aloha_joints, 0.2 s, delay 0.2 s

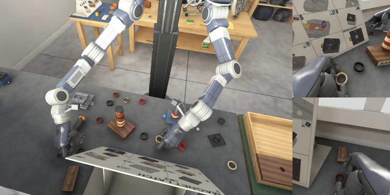R joints 43 58 -48 38 73 -50 -5, 686 -377 30, 13 50 -86, 97 -25 0, 26, tips 17 19 106, 17 75 107, 6 43 74, -10 40 66, -22 39 60. L joints 15 55 -68 54 76 -44 7, 607 -41 8, -21 -47 -86, -91 41 0, 24, tips 16 -20 106, 16 -74 108, 6 -43 74, -10 -40 66, -22 -40 59. Torso joints 605. Base. Camera 953 -118 703, -65 1 -76, -4 100 5
[0.270, 0.951, -1.186, 0.938, 1.328, -0.762, 0.116, 0.25, 0.016, -0.020, 0.106, 0.016, -0.074, 0.108, 0.006, -0.043, 0.074, -0.010, -0.040, 0.066, -0.022, -0.040, 0.059, 0.756, 1.017, -0.836, 0.660, 1.274, -0.879, -0.081, 0.27, 0.017, 0.019, 0.106, 0.017, 0.075, 0.107, 0.006, 0.043, 0.074, -0.010, 0.040, 0.066, -0.022, 0.039, 0.060, 0.605, 0.000, 0.000, 0.000]

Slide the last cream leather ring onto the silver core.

[0.264, 0.943, -1.182, 0.923, 1.332, -0.753, 0.099, 0.18, 0.016, -0.022, 0.106, 0.018, -0.065, 0.108, 0.006, -0.043, 0.074, -0.010, -0.040, 0.066, -0.021, -0.040, 0.058, 0.756, 1.017, -0.836, 0.659, 1.274, -0.879, -0.081, 0.27, 0.017, 0.018, 0.106, 0.017, 0.074, 0.107, 0.006, 0.043, 0.075, -0.010, 0.040, 0.066, -0.021, 0.039, 0.060, 0.605, 0.000, 0.000, 0.000]
